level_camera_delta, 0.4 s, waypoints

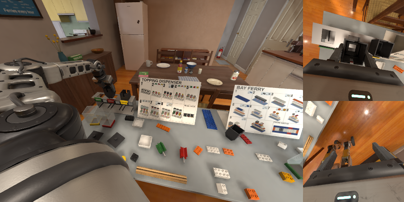R 347 320 -107, 0 100 0, 71 0 -71, 110. L -302 380 624, 6 94 34, 98 0 -17, 57. Base. Head 45 38. Camera 580, 0 61 79, 100 0 0

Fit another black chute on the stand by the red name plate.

R500500501 L505510515500500500490 B500500500
